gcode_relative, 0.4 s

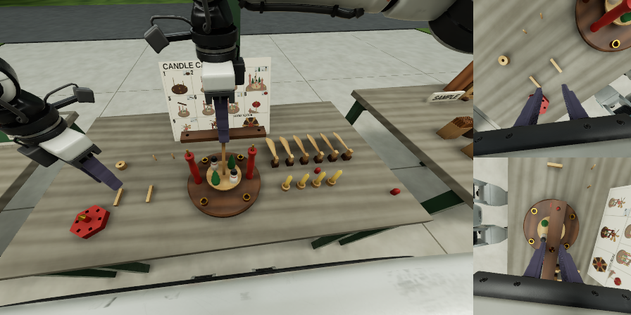R 436 -4 235, 0 0 -100, 100 0 0, 29. L 381 300 147, 0 0 -100, -49 -87 0, 46. Base. Head -6 52. Camera 145 -7 499, 62 -6 -78, -10 -100 0

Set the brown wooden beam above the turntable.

T1 G91 G1 X-1.0 Y3.3 Z-7.3 A0.0 B0.0 C0.0 S0.0
